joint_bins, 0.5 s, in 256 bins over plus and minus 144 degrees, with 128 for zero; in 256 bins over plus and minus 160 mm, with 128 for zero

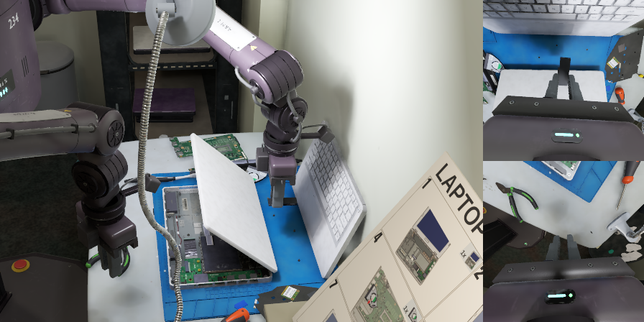R joints 117 44 -128 127 -64 5 114, 369 -179 120, 0 0 -100, 82 -58 0, 14. L joints 95 4 -113 48 -76 19 151, 617 80 118, 1 0 -100, 28 -96 0, 18. Torso joints 551. Base. Camera 718 -893 916, -14 79 -59, 98 21 4

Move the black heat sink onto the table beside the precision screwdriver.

128 128 128 128 128 128 128 32 141 138 124 155 131 132 127 36 126 128 128 128
